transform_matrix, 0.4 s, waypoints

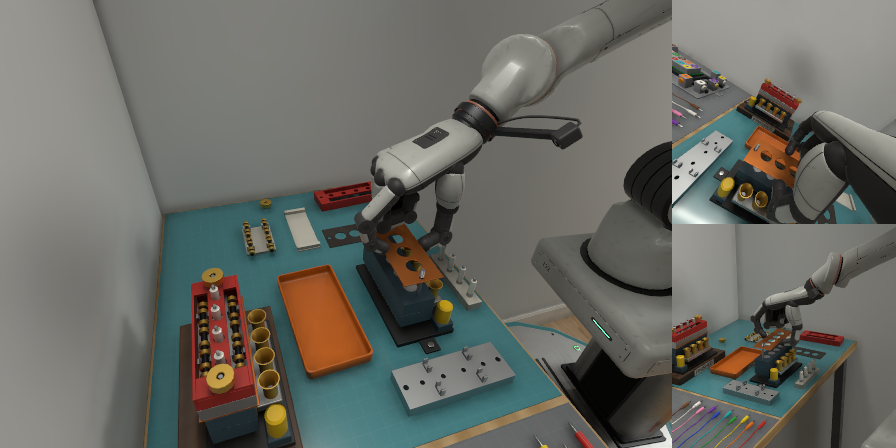R 550 49 103, 15 14 -98, 97 16 17, 30, tips 23 32 157, 24 102 158, 9 64 90, -15 61 80, -32 60 73. Base. Camera 713 451 462, -13 -80 -59, -99 15 1
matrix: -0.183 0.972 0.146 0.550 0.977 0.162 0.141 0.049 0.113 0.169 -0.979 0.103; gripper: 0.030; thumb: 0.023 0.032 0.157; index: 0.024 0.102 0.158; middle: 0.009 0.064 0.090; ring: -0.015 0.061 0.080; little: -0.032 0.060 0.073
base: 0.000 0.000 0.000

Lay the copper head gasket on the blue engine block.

matrix: -0.181 0.974 0.136 0.550 0.978 0.163 0.132 0.049 0.107 0.157 -0.982 0.093; gripper: 0.015; thumb: 0.024 0.044 0.154; index: 0.026 0.089 0.153; little: -0.031 0.060 0.073
